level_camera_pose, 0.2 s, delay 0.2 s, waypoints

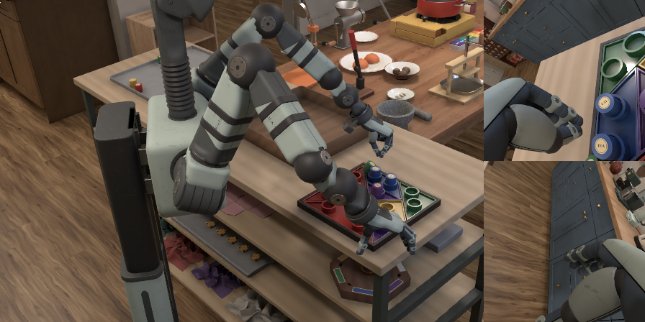R 220 836 963, 0 100 0, 99 0 11, 81, tips 13 -10 103, 18 89 104, 3 90 105, -11 90 102. L 313 930 1474, 0 100 0, -100 0 9, 0, tips 13 -35 104, 20 -42 105, 5 -41 105, -9 -35 50. Base. Camera 1039, -5 53 85, 100 9 0
R555709491500600500599500511081t500500500i500500500m500500500r500500500 L578733618500600500400500509000t500500500i500500500m500500500r500500500 B500500500

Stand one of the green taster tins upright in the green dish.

L578734619496600504400496499023t500519501i501481501m501479501r500501504
